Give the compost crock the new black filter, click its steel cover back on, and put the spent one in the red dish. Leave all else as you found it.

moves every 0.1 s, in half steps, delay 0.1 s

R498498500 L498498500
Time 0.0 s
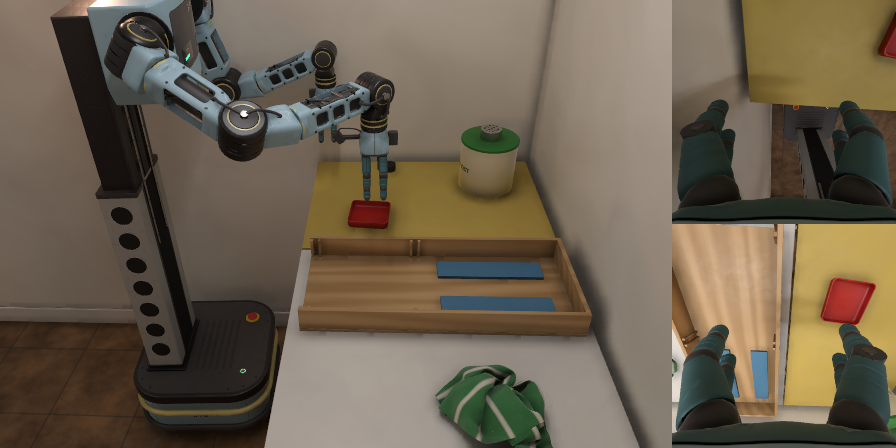C535 R521673548500600500502500600112t519434631i519566631m481566631r481434631e455620510 L493688651500600500499500400112t519566631i519434631m481434631r481566631e420657660

B500500498
B501501492
L498500500 B502502485
B504503477
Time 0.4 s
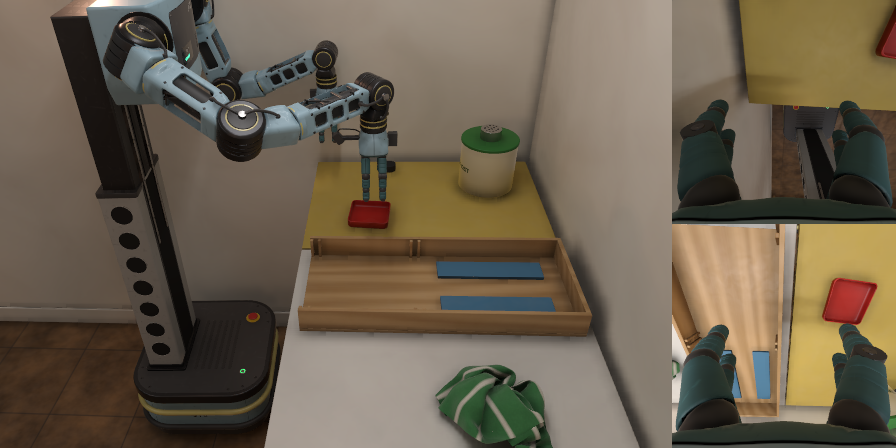C535 R520673545500600500504500600112t519434631i519566631m481566631r481434631e453620509 L494688649500600500496500400112t519566631i519434631m481434631r481566631e422657659

B505503470
R498500500 B506504462
B506505456
B507506450
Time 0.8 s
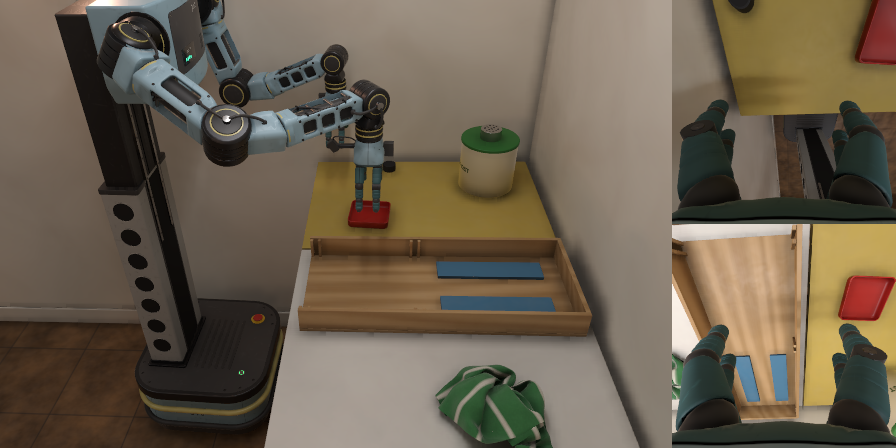C535 R516673532500600500515500599112t519434631i519566631m481566631r481434631e445620503 L502688638500600500485500401112t519566631i519434631m481434631r481566631e431657656

B509506444
B510506438
B510507433
B511508429
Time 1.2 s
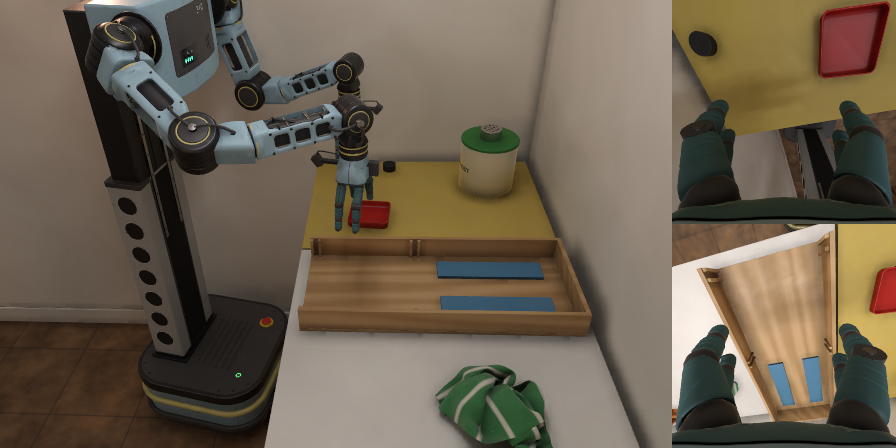C535 R506673512500600500533500594112t519434631i519566631m481566631r481434631e431620496 L511688618500600500467500406112t519566631i519434631m481434631r481566631e445657649

B511508425
B512508422
B512508420
B513509418
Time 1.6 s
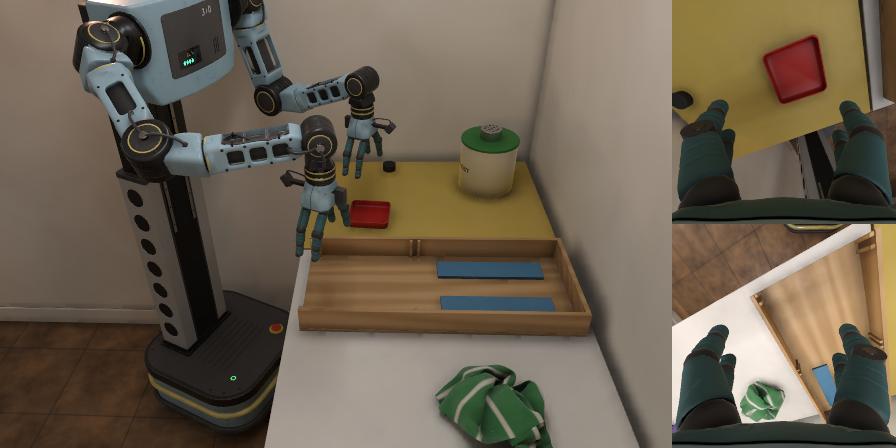C535 R487673489500600500554500584112t519434631i519566631m481566631r481434631e410620491 L518688591500600500446500416112t519566631i519434631m481434631r481566631e461657637

B513509417
B513509417
B513508418
B512508419
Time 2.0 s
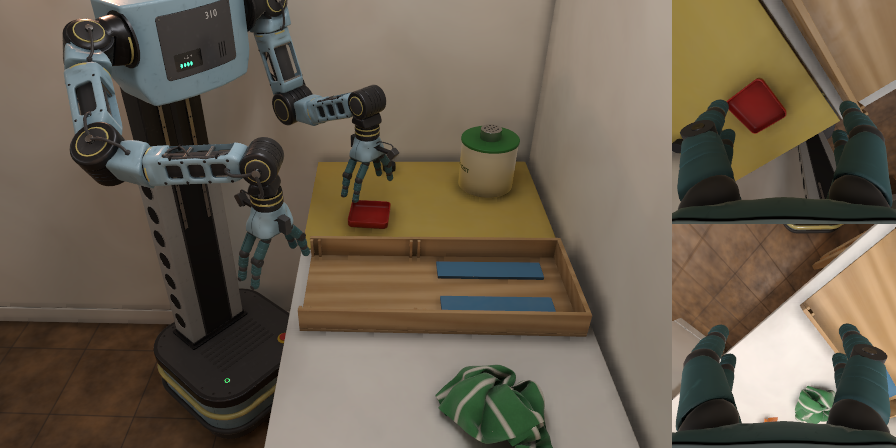C535 R465673472500600500571500570112t519434631i519566631m481566631r481434631e394620491 L518688565500600500429500430112t519566631i519434631m481434631r481566631e471657624

B512508420
B512508423
B511508427
B510508430
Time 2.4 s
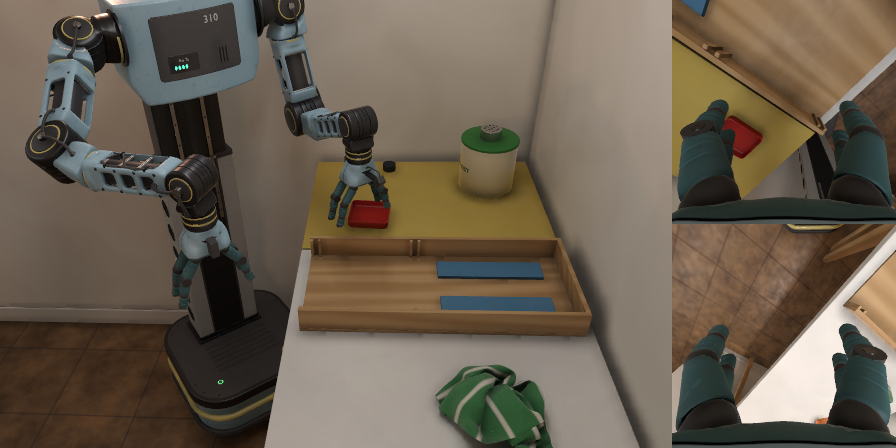C535 R438673459500600500586500551112t519434631i519566631m481566631r481434631e373620495 L511688537500600500414500449112t519566631i519434631m481434631r481566631e480657606

B510507434
B510506440
B508506446
B507506452
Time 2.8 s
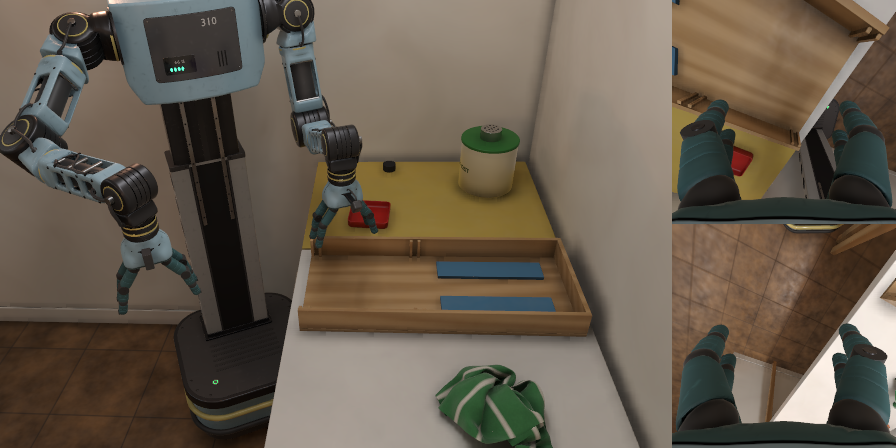C535 R414673454500600500594500533112t519434631i519566631m481566631r481434631e357620502 L501688517500600500406500467112t519566631i519434631m481434631r481566631e484657589

B506505458
B505504465
B504503472
B503502479
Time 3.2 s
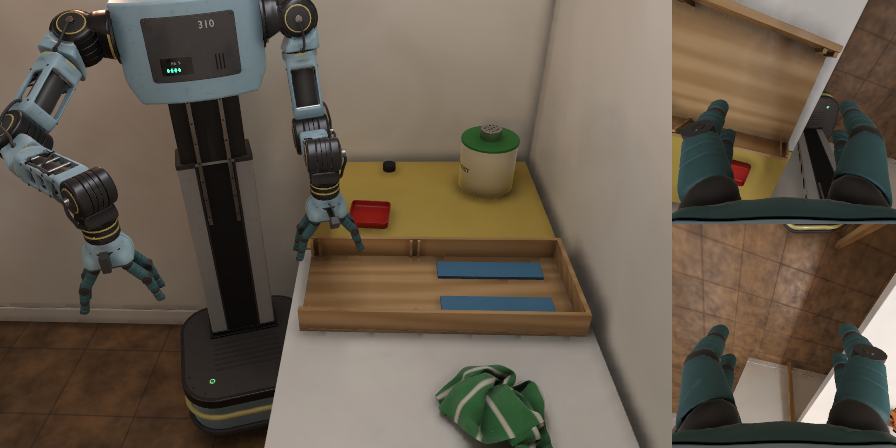C535 R399673454500600500598500522112t519434631i519566631m481566631r481434631e347620509 L493688505500600500402500478112t519566631i519434631m481434631r481566631e485657578

B502501487
B501501494
hold
hold
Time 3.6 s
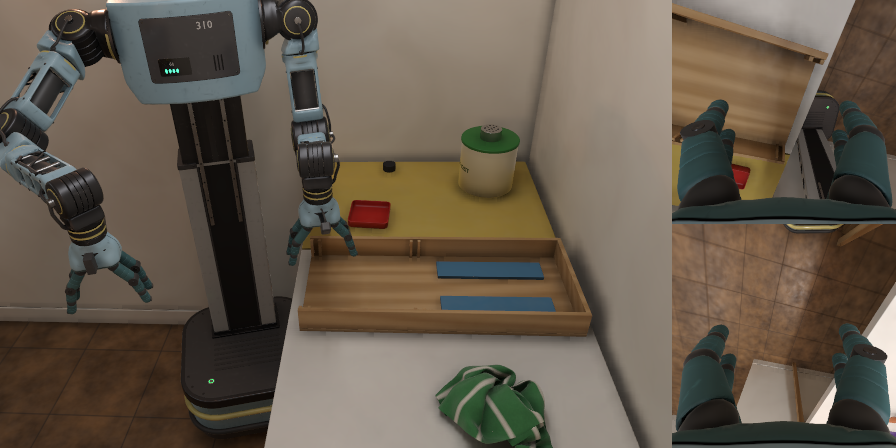C535 R395673454500600500598500518112t519434631i519566631m481566631r481434631e344620511 L490688502500600500402500482112t519566631i519434631m481434631r481566631e485657575

E501500
E514501
E540503
E573505
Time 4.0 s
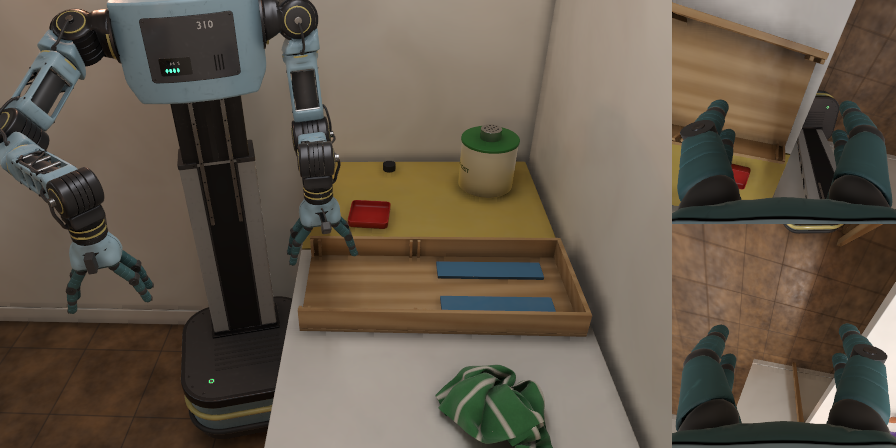C535 R395673454500600500598500518112t519434631i519566631m481566631r481434631e344620511 L491688502500600500402500482112t519566631i519434631m481434631r481566631e485657575

E604507
E629508
E642509
E643509
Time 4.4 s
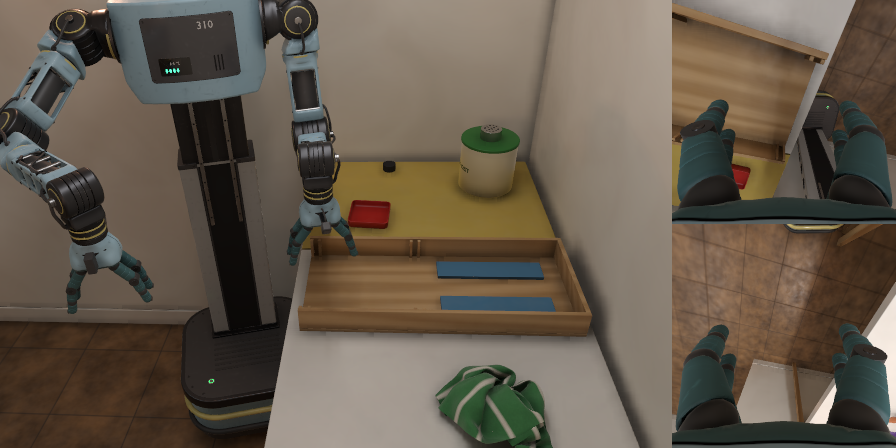C535 R395673454500600500598500518112t519434631i519566631m481566631r481434631e344620511 L491688502500600500402500482112t519566631i519434631m481434631r481566631e485657575

E631508
E608507
E575505
hold
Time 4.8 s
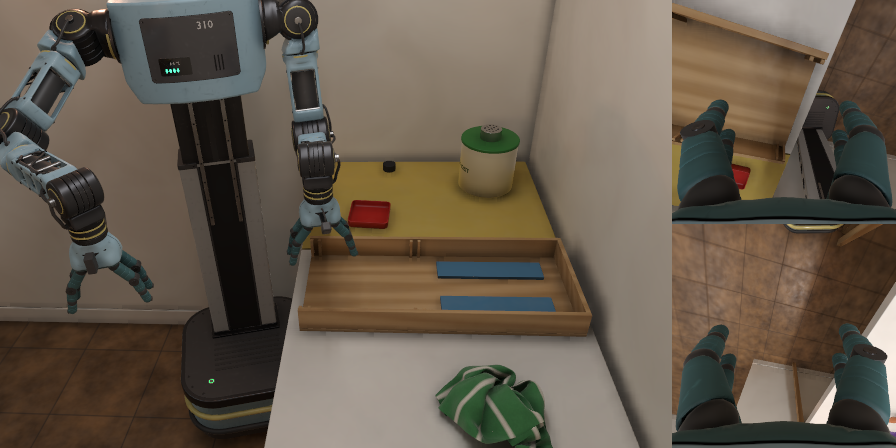C535 R395673454500600500598500518112t519434631i519566631m481566631r481434631e344620511 L491688502500600500402500482112t519566631i519434631m481434631r481566631e485657575

hold
hold
hold
hold
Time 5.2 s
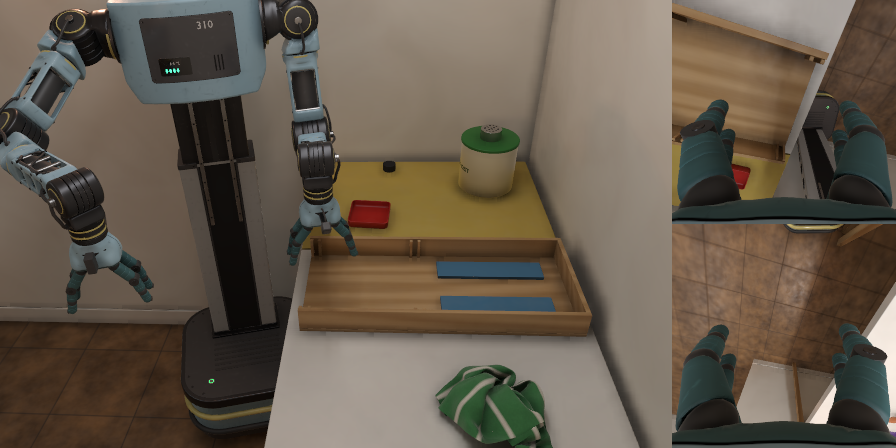C535 R395673454500600500598500518112t519434631i519566631m481566631r481434631e344620511 L491688502500600500402500482112t519566631i519434631m481434631r481566631e485657575

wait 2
L514490518t500489500i500511500m500511500r500489500e515500509
L532482534t500488500i500512500m500512500r500488500e557498528
L554476560t500489500i500512500m500512500r500488500e597492550
L570474577t500489499i500511499m500511499r500489499e613486567
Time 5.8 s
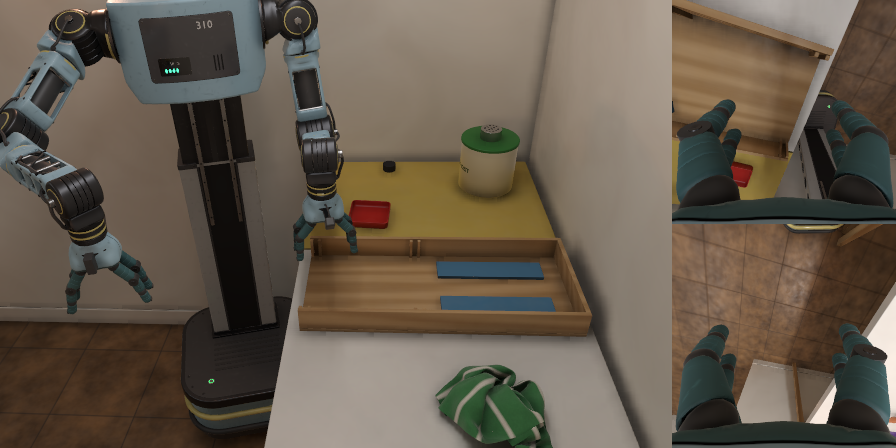C535 R395673454500600500598500518112t519434631i519566631m481566631r481434631e344620511 L493687505500600500402500482097t519556631i519443632m481443632r481557631e487657576

L583476593t500489500i500511500m500511500r500489500e603482582
L590476599t500488500i500511500m500511500r500489500e592472593
L594476603t500495501i500508501m500508501r500492501e593458601
L595476605t500481498i500530496m500530496r500470496e599438610
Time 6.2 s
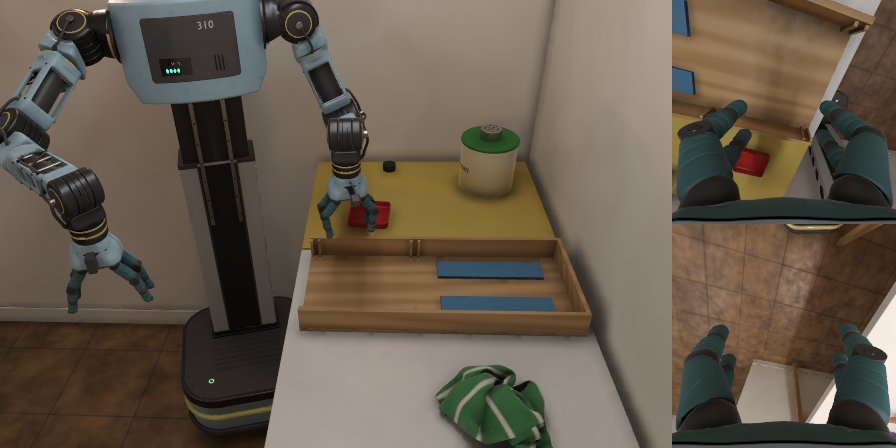C535 R395673454500600500598500518112t519434631i519566631m481566631r481434631e344620511 L509682521500600499402500482070t519543631i519456631m481456631r481544631e508653594

L595478605t500495500i500507500m500507500r500493500e597422615
L595478605t500479496i500531493m500531493r500469493e586408615
L592478604t500508500i500488500m500488500r500512500e568400614
L592478602e539410605
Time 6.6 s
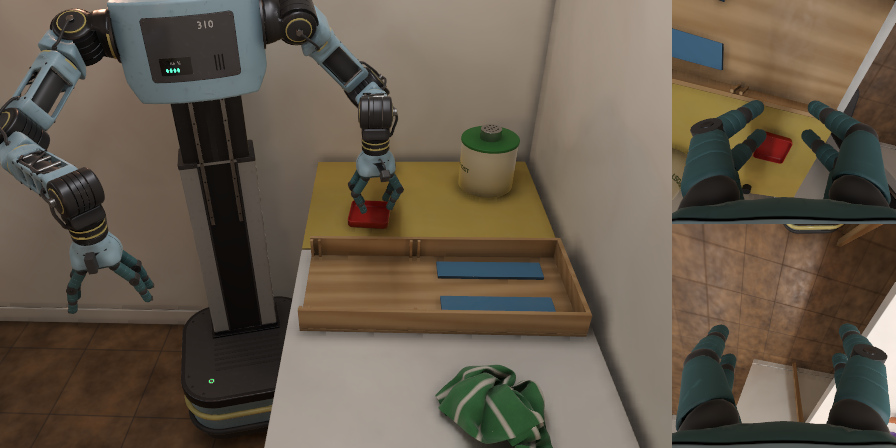C535 R395673454500600500598500518112t519434631i519566631m481566631r481434631e344620511 L525679539500600499402499481034t519528630i519478629m481478629r481522629e522639614

L592478602i500481502m500481502r500519502e505436593
L592480602e480460580
L592482604e467474571
L595482605
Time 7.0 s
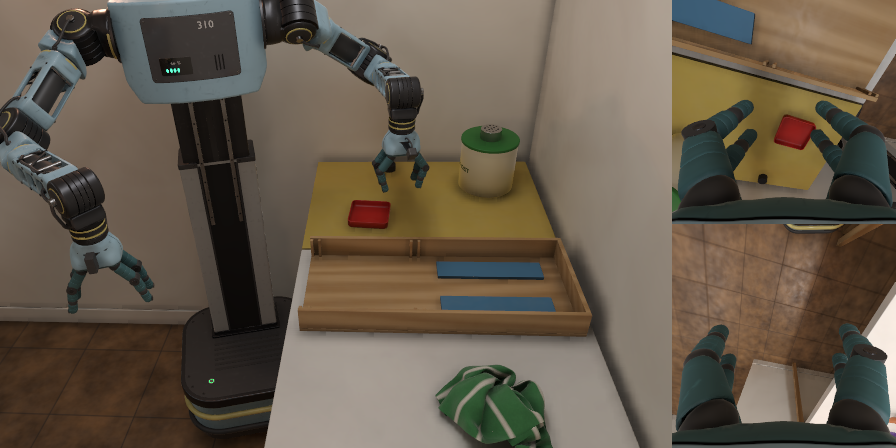C535 R395673454500600500598500518112t519434631i519566631m481566631r481434631e344620511 L540676555499600499402499482065t519541631i519460631m481460631r481540631e521630629

L596484607
L596484607
L594486608e473494529
L594486608
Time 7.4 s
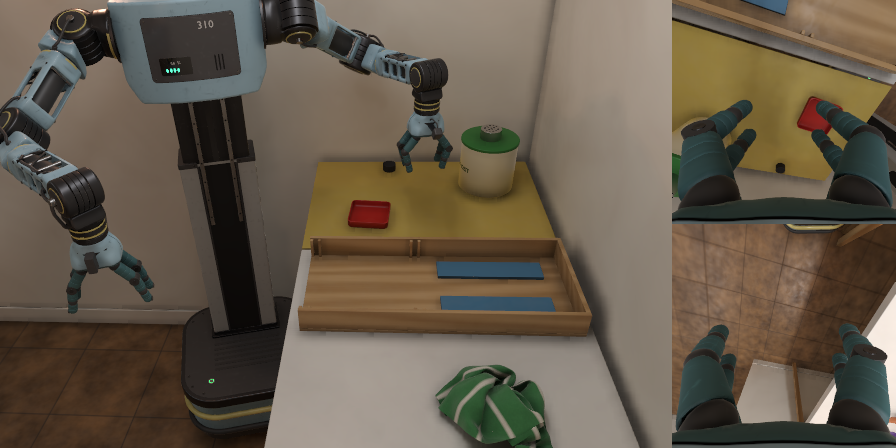C535 R395673454500600500598500518112t519434631i519566631m481566631r481434631e345620511 L555673570499600499402499482065t519541631i519459631m481459631r481541631e517628636

L592486609
L592488609502498499500
L592488609
L594488608
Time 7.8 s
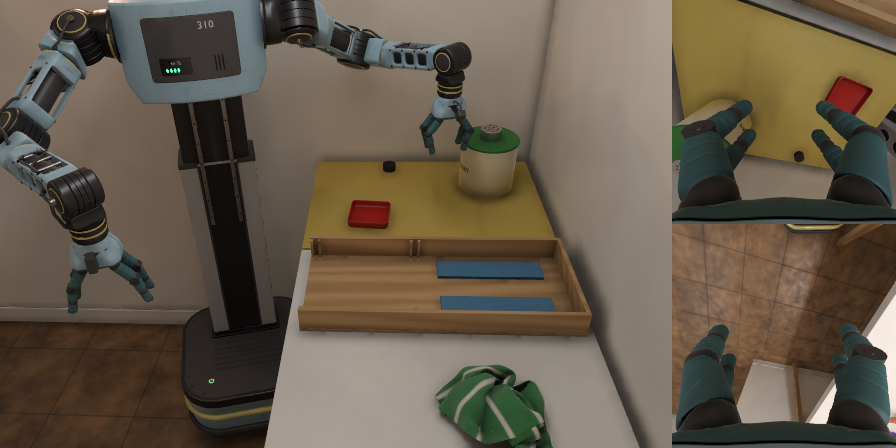C535 R395673454500600500598500518112t519434631i519566631m481566631r481434631e345620511 L573671590499600499402499482066t519541631i519459631m481459631r481541631e515625639

L592488609
L591490607
L591492607
L591492605e540480476
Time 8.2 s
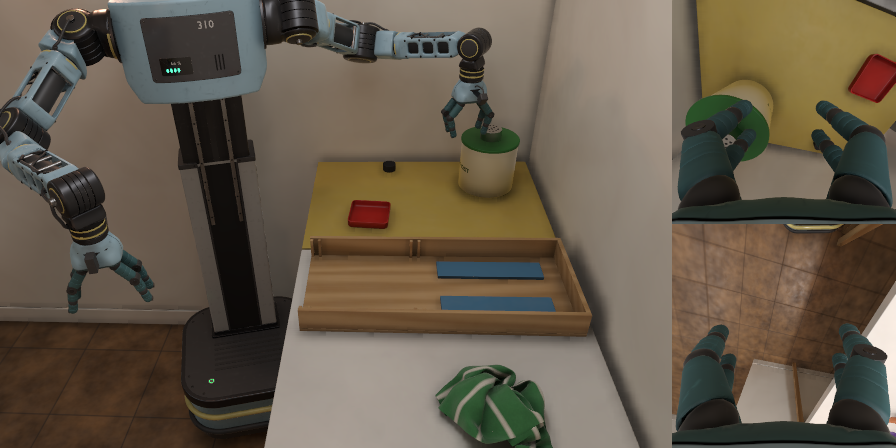C535 R395673454500600500598500518112t519434631i519566631m481566631r481434631e345620511 L589669607499600499402499481066t519541631i519459631m481459631r481541631e519621638

L584494599
L576498591
L564500579
L553502569
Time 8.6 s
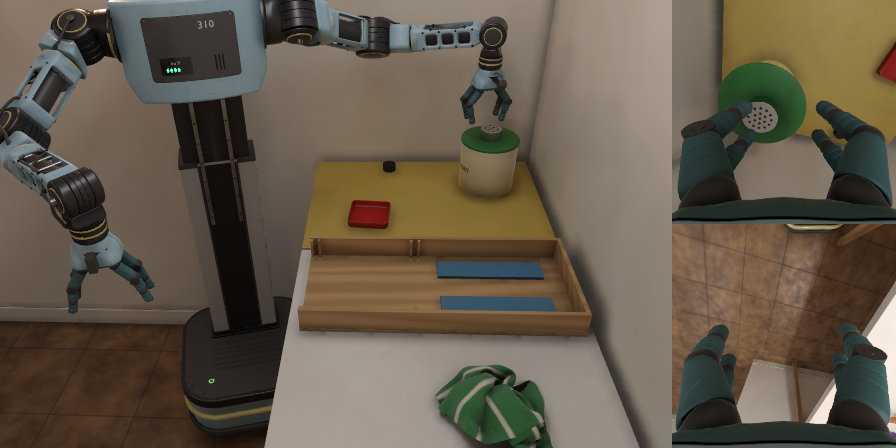C535 R395673454500600500598500518112t519434631i519566631m481566631r481434631e345620511 L601667620499600499402499481066t519541631i519459631m481459631r481541631e525618635

L541506554e535484465
L529510542e527492467
L514510529
hold
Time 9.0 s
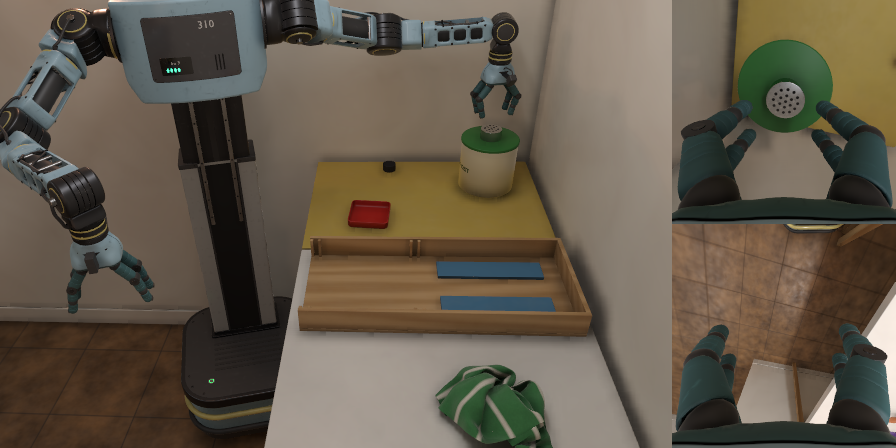C535 R395673454500600500598500518112t519434631i519566631m481566631r481434631e345620511 L609668629500600499402500481066t519541631i519459631m481459631r481541631e532614629

hold
L497500503
hold
hold
L493514490
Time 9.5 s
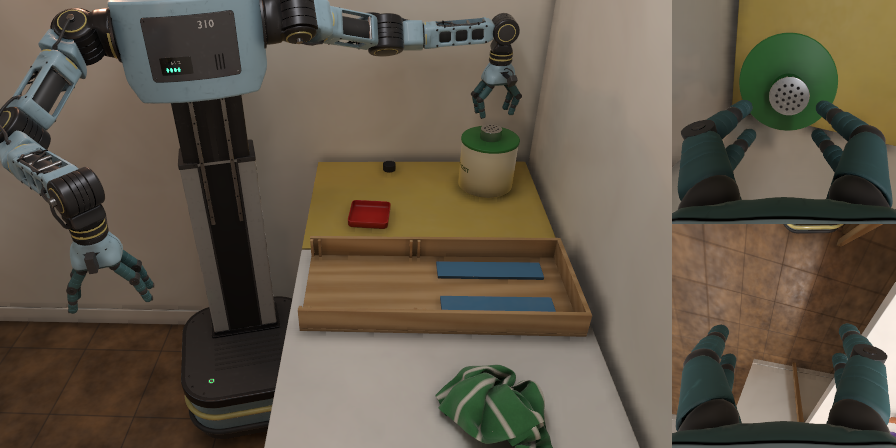C535 R395673454500600500598500518112t519434631i519566631m481566631r481434631e345620511 L609669630500600500402500481066t519541631i519459631m481459631r481541631e533614628

L490530481t500494500i500505500m500505500r500495500
L489544479
L492550486
L493550494t500496500i500506499m500506499r500494499
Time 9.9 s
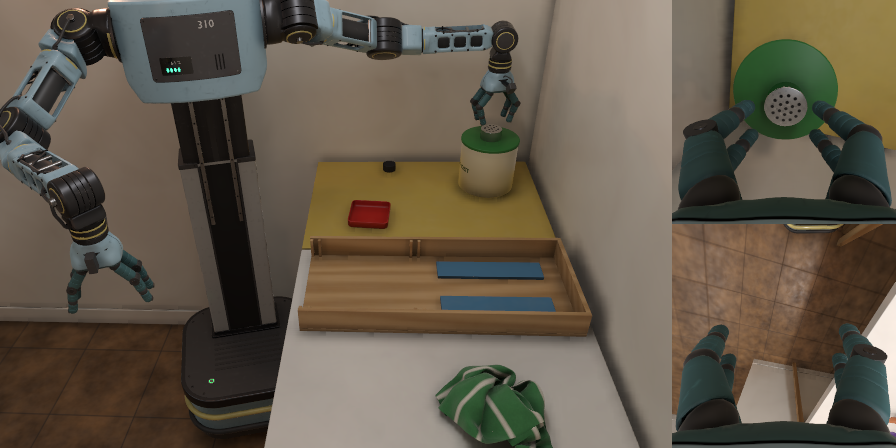C535 R395673454500600500598500518112t519434631i519566631m481566631r481434631e345620511 L608675626500600500402500481056t519536631i519463631m481463631r481537631e532617627

L496546500t500484497i500524495m500524495r500476495
L496538502t500493500i500511499m500511499r500489499
L498528501t500503501i500497501m500497501r500503501
Lt500495500i500509499m500509499r500491499
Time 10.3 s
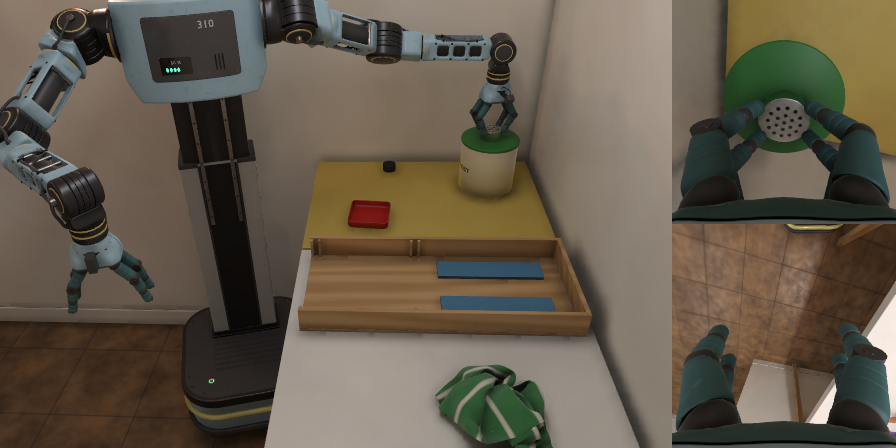C535 R395673454500600500598500518112t519434631i519566631m481566631r481434631e345620511 L608681626500600500402500481044t519530631i519470630m481470630r481530630e532618626

L498518501t500477493i500535487m500535487r500466488
Lt500462482i500553468m500553468r500447468
Lt500460478i500554461m500555460r500444459
Lt499462479r500444459
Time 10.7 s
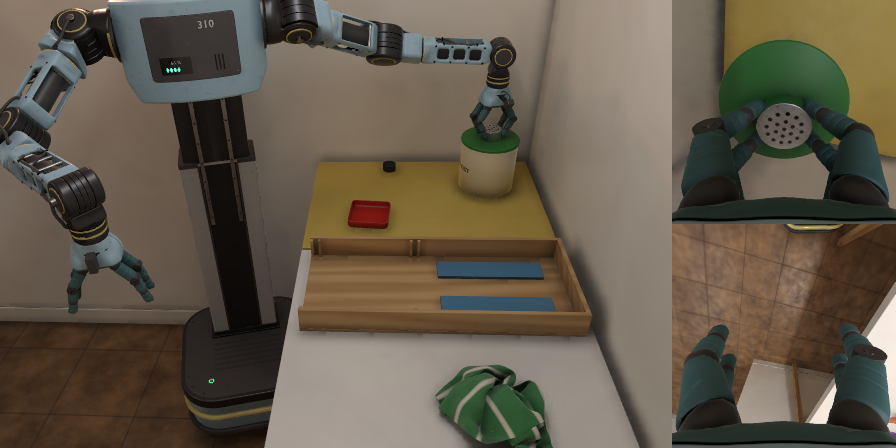C535 R395673454500600500598500518112t519434631i519566631m481566631r481434631e345620511 L608683626500600500402500481036t520525629i519473630m481472631r481528631e532619625

Lt498464481m500555460
Lt498465482m500555461r500445461
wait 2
L496498502499500494500
L496494502502500488500
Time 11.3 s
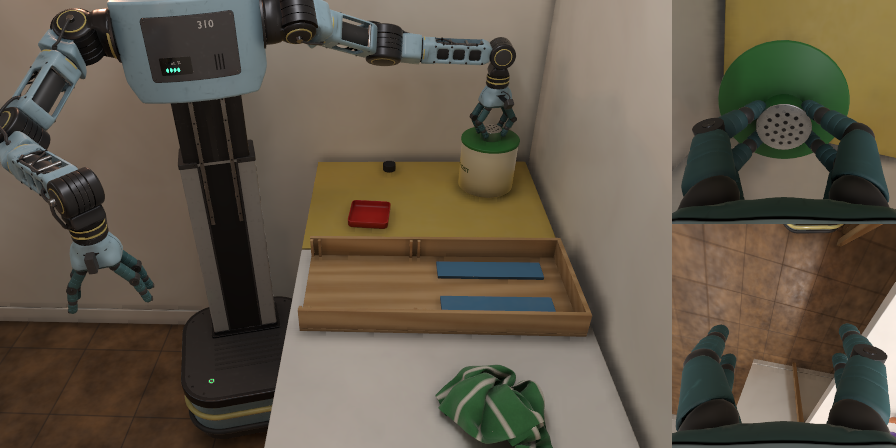C535 R395673454500600500598500518112t519434631i519566631m481566631r481434631e345620511 L608683626500600501402500481035t520525629i519474630m481472631r481528631e532619625

L496492502501500482500
L496490502501500482500
L496490502500500485500
L498490501
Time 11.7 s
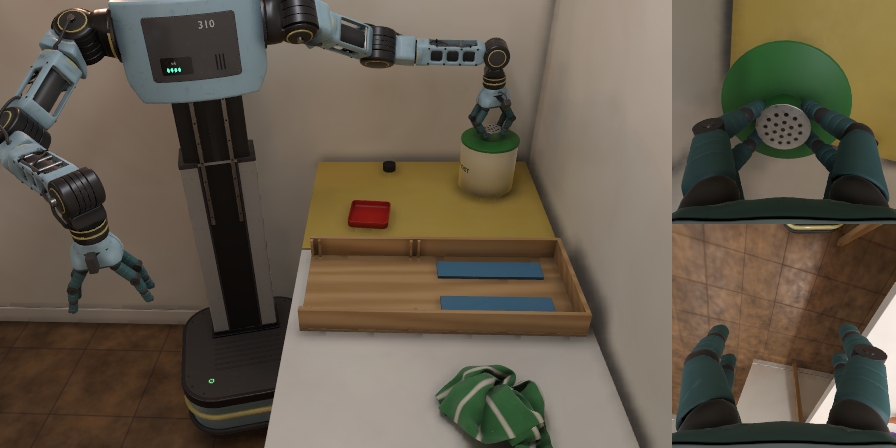C535 R395673454500600500598500518112t519434631i519566631m481566631r481434631e344620511 L608683626507600502402507481034t520524628i519474630m481471631r481528630e527622630

hold
hold
L499498503500500496500t498466483m500556459
hold
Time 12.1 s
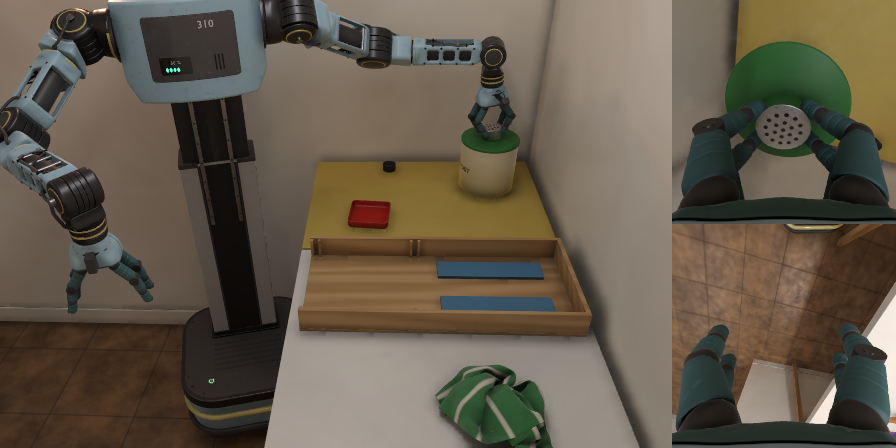C535 R395673454500600500598500518112t519434631i519566631m481566631r481434631e345620511 L608682626510599502402511481034t520524628i519474630m481471631r481528630e526623631

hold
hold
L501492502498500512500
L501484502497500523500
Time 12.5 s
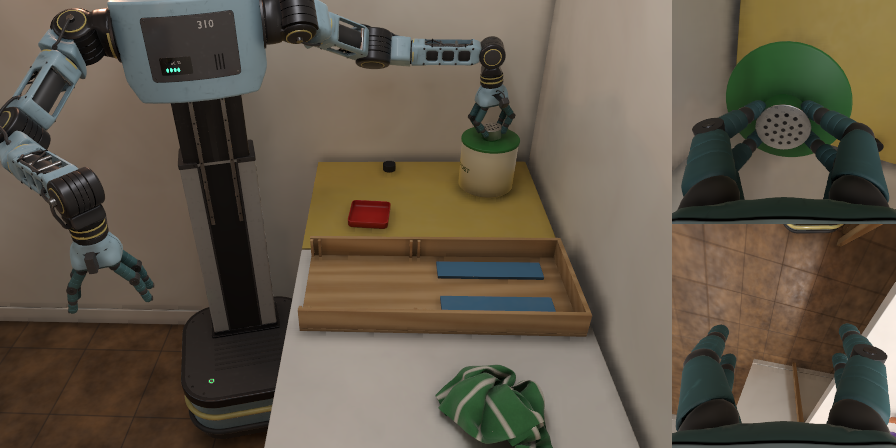C535 R395673454500600500598500518112t519434631i519566631m481566631r481434631e345620511 L608681626510599502402510481034t520524628i519474630m481471631r481528630e526622630

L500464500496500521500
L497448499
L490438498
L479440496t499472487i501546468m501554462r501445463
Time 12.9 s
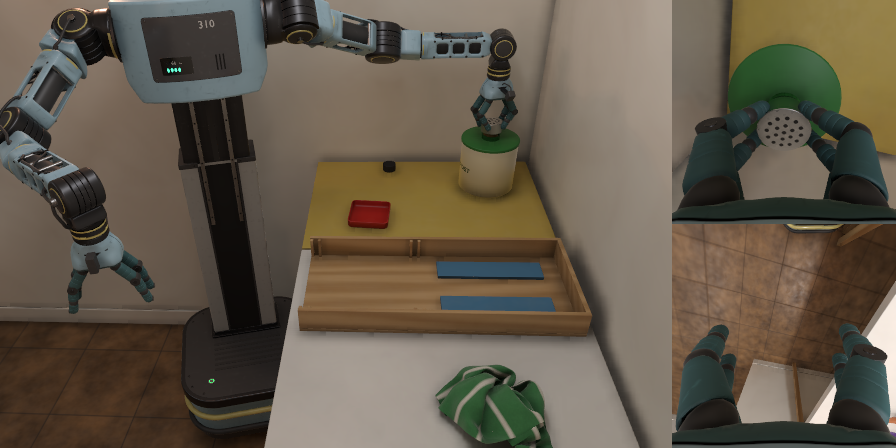C535 R396673454500600500598500518112t519434631i519566631m481566631r481434631e345620511 L608676626501600500402501481026t520521628i519479629m481471631r481531631e531618627

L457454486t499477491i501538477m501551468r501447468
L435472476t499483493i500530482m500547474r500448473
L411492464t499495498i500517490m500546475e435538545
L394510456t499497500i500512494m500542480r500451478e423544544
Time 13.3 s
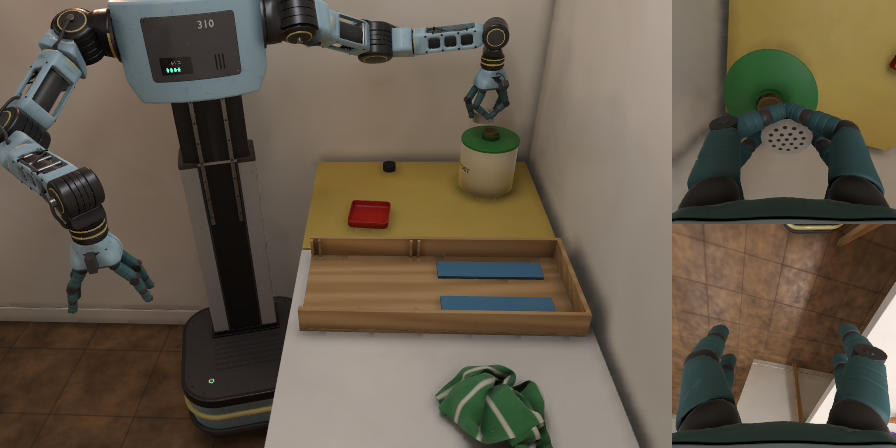C535 R395673454500600500598500518112t519434631i519566631m481566631r481434631e345620511 L599669622501600501402501481000t519507623i519496623m481470631r481536632e523621634

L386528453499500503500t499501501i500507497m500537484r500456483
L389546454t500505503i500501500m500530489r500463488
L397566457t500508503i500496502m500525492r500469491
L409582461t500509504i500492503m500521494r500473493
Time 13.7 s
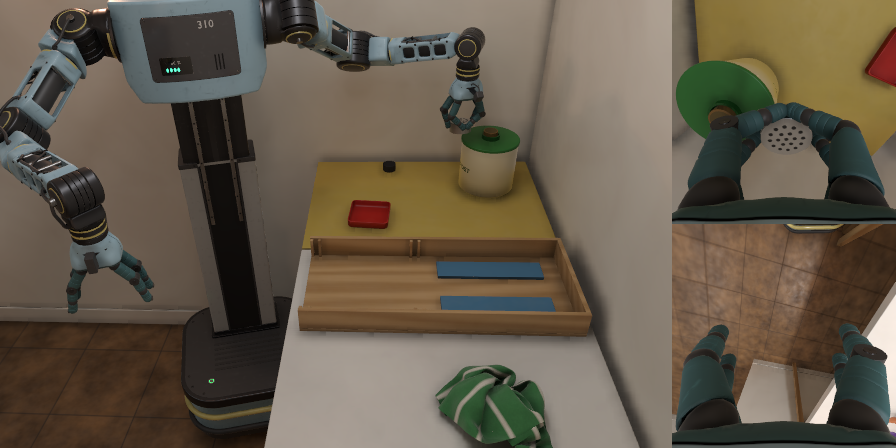C535 R395673454500600500598500518112t519434631i519566631m481566631r481434631e345620511 L582675615501600501402501481000t519511626i519495624m481469631r481535632e510629640

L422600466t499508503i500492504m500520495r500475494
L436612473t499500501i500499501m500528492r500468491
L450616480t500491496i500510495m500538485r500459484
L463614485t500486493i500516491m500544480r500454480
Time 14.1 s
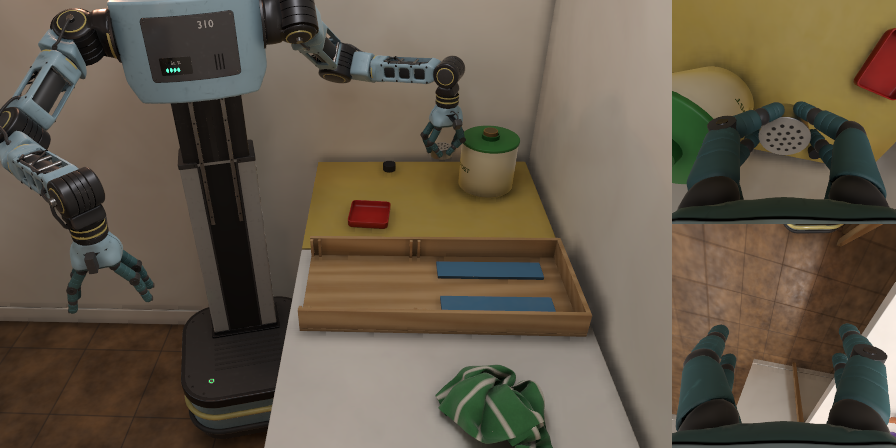C535 R395673454500600500598500518112t519434631i519566631m481566631r481434631e345620511 L571693609500600501402500481005t518515628i519493625m481468631r481534632e500636639

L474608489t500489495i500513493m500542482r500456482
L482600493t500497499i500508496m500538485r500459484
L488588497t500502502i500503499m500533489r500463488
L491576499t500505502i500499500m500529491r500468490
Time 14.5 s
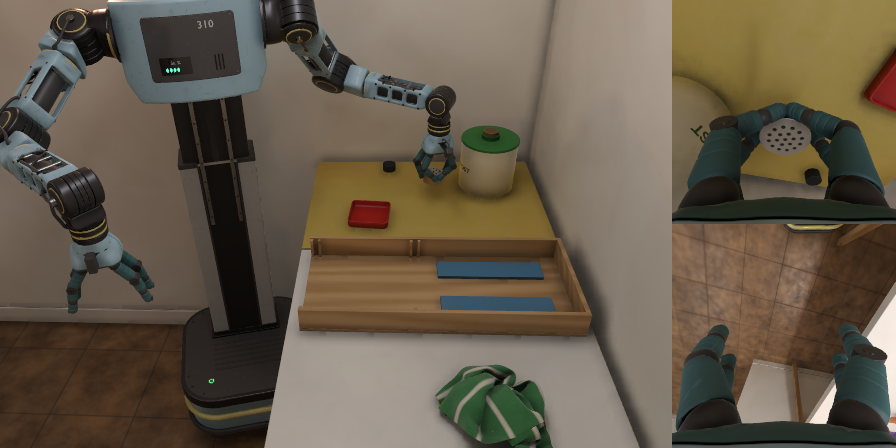C535 R395673454500600500598500518112t519434631i519566631m481566631r481434631e345620511 L567711608500600500402500481000t519509625i519495624m481469631r481534632e498641635

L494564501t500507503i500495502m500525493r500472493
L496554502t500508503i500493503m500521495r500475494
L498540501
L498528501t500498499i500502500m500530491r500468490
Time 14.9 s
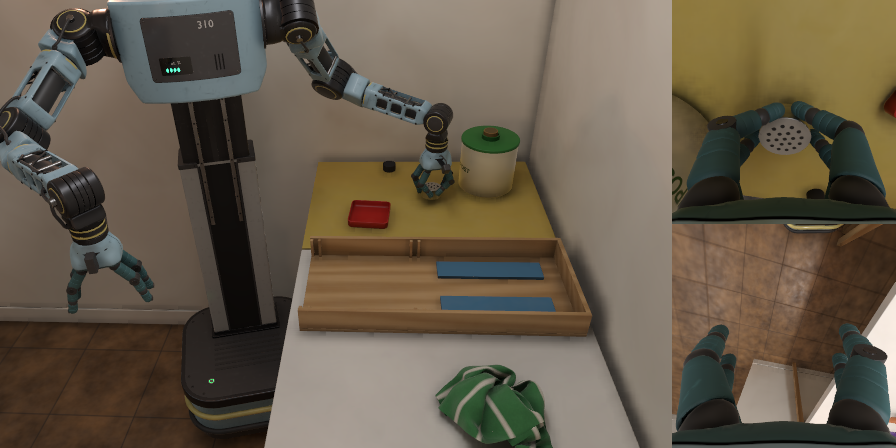C535 R395673454500600500598500518112t519434631i519566631m481566631r481434631e345620511 L567721608500600500402500481008t519517628i519492625m481468631r481534632e498643632

L498516501t500491496i500509496m500537486r500461486
L499508503t500488495i500513493m500541483r500457483
Lt500492496i500511494m500539484r500459484
Lt499498499i500507496m500536487r500461486
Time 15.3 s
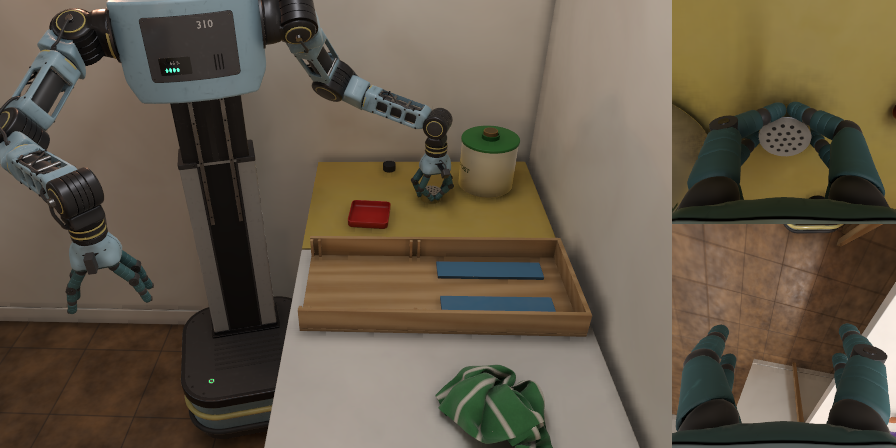C535 R395673454500600500598500518112t519434631i519566631m481566631r481434631e345620511 L567722607500600501402500481000t519509625i519495625m481468631r481534631e498643631

Lt499504502i500501499m500530491r500467490
Lt499507503i500496501m500525493r500472493
Lt500508503i500494502m500522494r500475494
Lt500516504i500483505m500510498r500487498
Lt500523504i500472506m500497500r500501500
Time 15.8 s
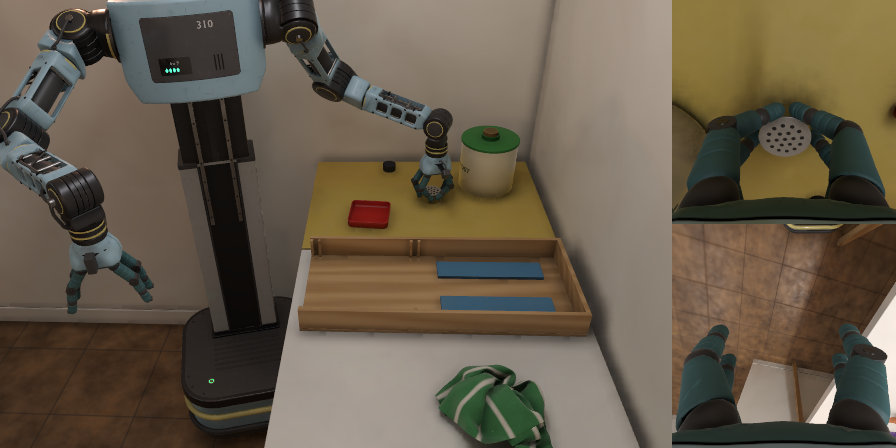C535 R395673454500600500598500518112t519434631i519566631m481566631r481434631e345620511 L567722607500600501402500481005t519514627i519492625m481468631r481534631e498643631

Lt500522503i500469505m500492500r500506500
Lt500515501i500474502m500492500r500507500
Li500487500m500493500r500507499
Li500495500m500497500r500503500
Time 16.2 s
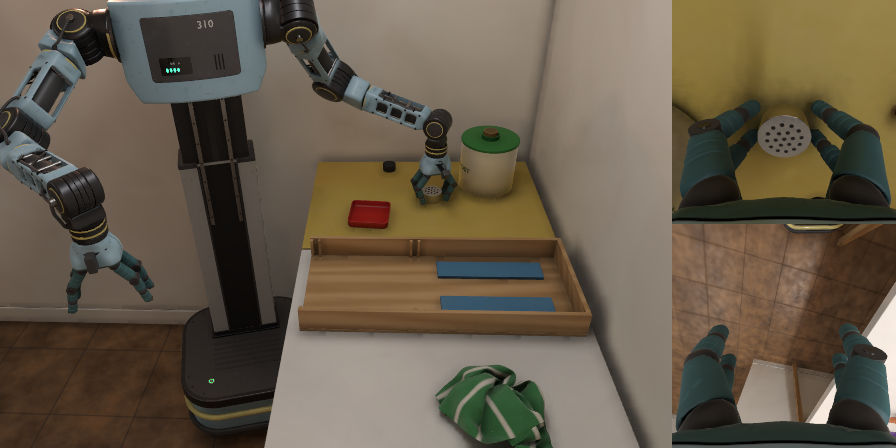C535 R395673454500600500598500518112t519434631i519566631m481566631r481434631e345620511 L567723608500600500402500481061t519539631i519462631m481461631r481539631e498643631

hold
L498486501
L499466503r500499500
L499440503t500488500i500512500m500512500r500488500
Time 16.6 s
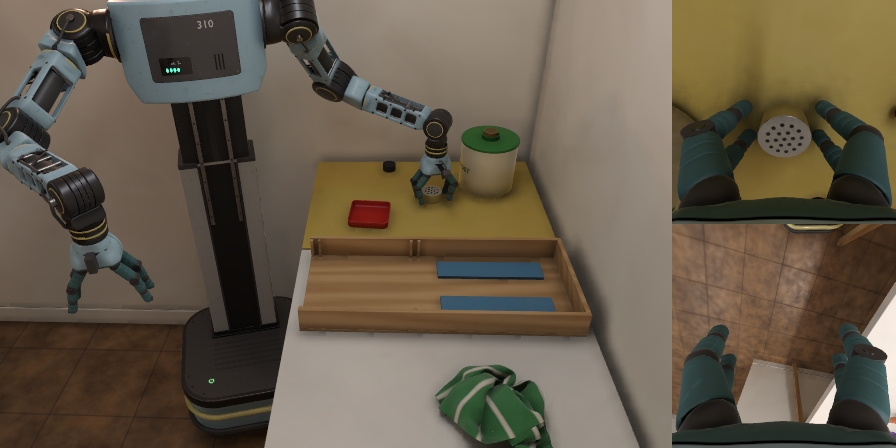C535 R395673454500600500598500518112t519434631i519566631m481566631r481434631e345620511 L567722608500600500402500481065t519540631i519459631m481459631r481541631e498643632

L499416503
L501398502t500489500i500512500m500512500r500488500
L504382505t500495499i500509499m500509499r500491499e506468534
L512376508t500481494i500528491m500529491r500471491
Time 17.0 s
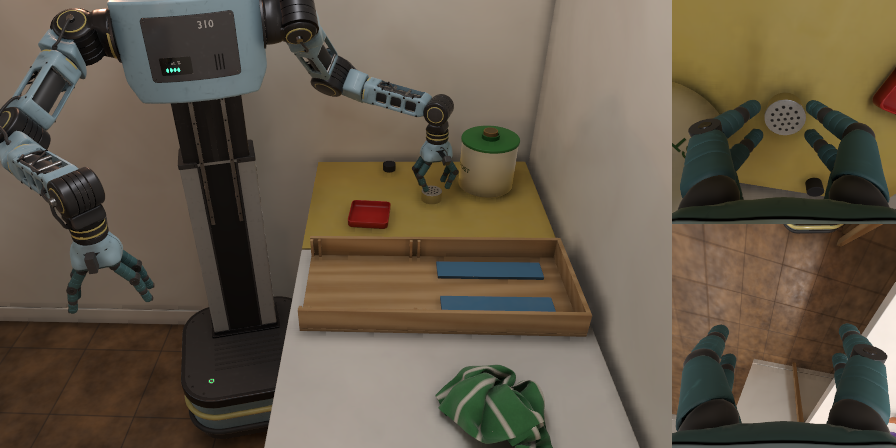C535 R395673454500600500598500518112t519434631i519566631m481566631r481434631e345620511 L567708608500600500402501481042t519529631i519470631m481470631r481530631e497639637

L521372513t500492499i500511498m500511498r500489498
L533378516t500502501i500497501m500497501r500503501
L544386522t500510503i500487504
L559400527
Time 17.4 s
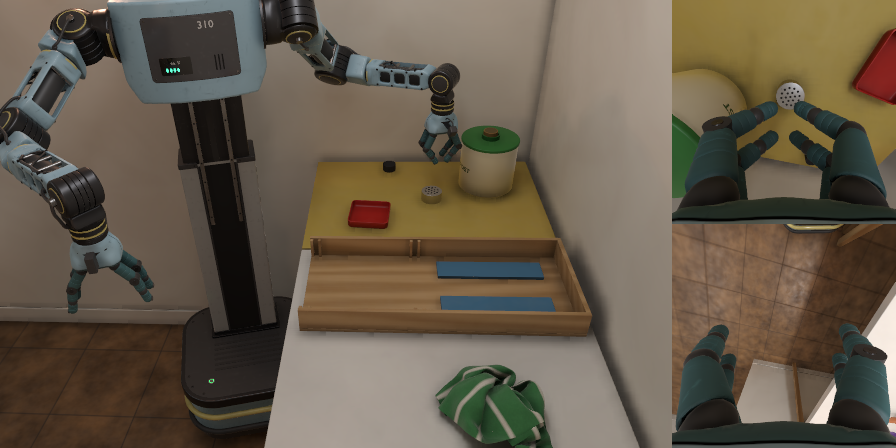C535 R395673454500600500598500518112t519434631i519566631m481566631r481434631e345620511 L571688610500600500402500481025t519522630i519481629m481481629r481519630e502634640

L573418534
L586440539
L598462545
L602480546r500501500
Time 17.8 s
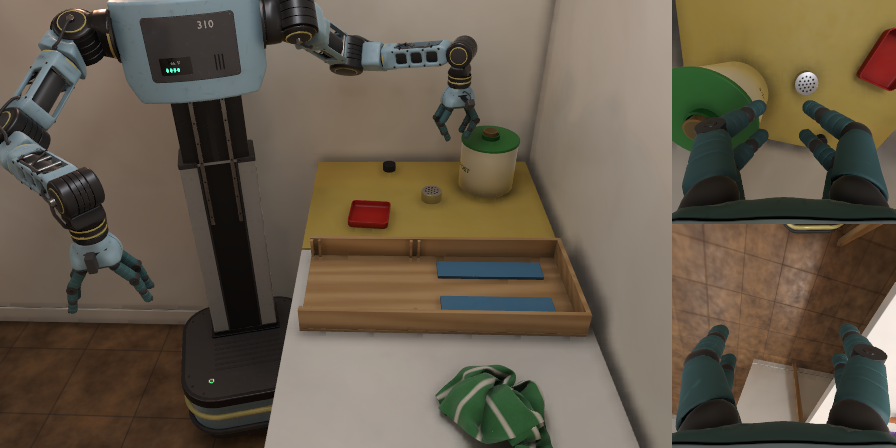C535 R395673454500600500598500518112t519434631i519566631m481566631r481434631e345620511 L582676615500600500402500481037t519527631i519474631m481474631r481526631e510629639

L598490545
L587494541
L574496536
L560502529
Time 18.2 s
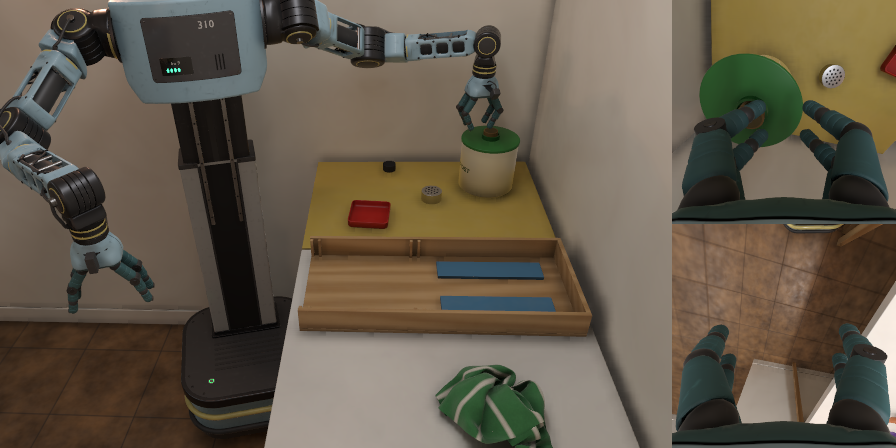C535 R395673454500600500598500518112t519434631i519566631m481566631r481434631e345620511 L598673622499600500402499481037t519527631i519473631m481474631r481527631e523623634

L545506524
L529508518
hold
hold
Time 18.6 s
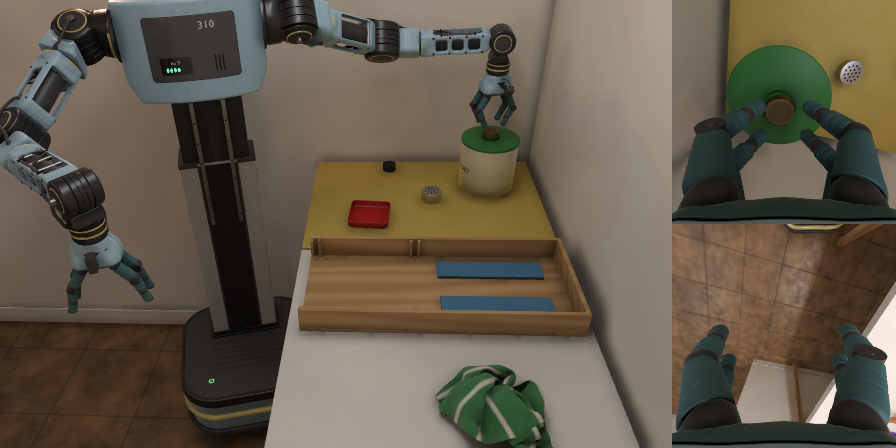C535 R395673454500600500598500518112t519434631i519566631m481566631r481434631e345620511 L607674626499600500402499481037t519527631i519473631m481474631r481527631e531618628

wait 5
L496498502
hold
hold
hold
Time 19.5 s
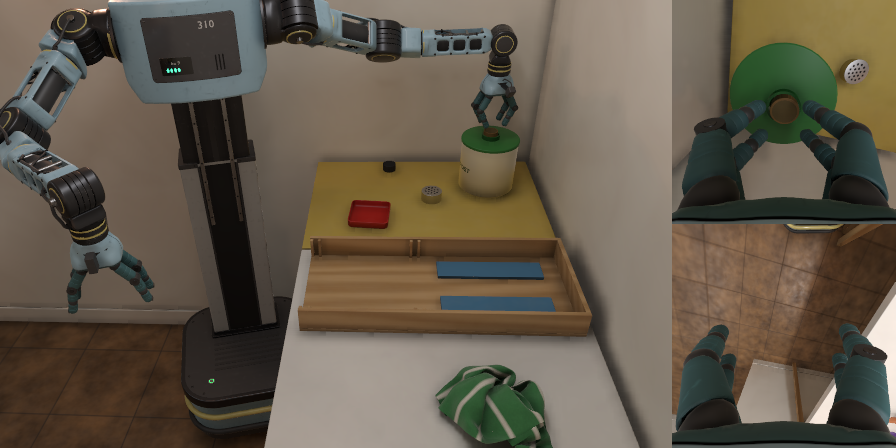C535 R395673454500600500598500518112t519434631i519566631m481566631r481434631e345620511 L608675626500600500402500481037t519527631i519473631m481474631r481527631e531617628

L496510502
L496522502t500499500i500501500m500501500r500499500
L496530502t500496499i500507498m500507498r500493498
L497530503t500499500i500501500m500501500r500499500
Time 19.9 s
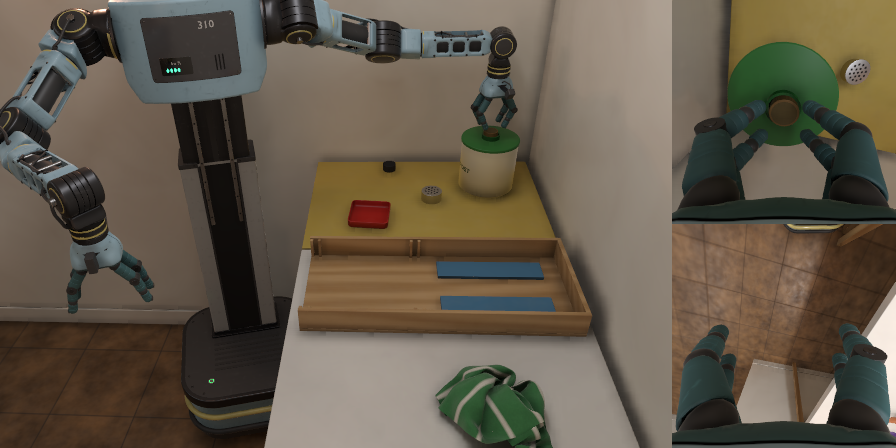C535 R395673454500600500598500518112t519434631i519566631m481566631r481434631e345620511 L608678626500600500402500481035t519526631i519474631m481475631r481526631e531618627

L499526503t500495499i500508498m500508498r500492498
L498522501t500500501i500499501m500499501r500501501
L498512501
Li500497501
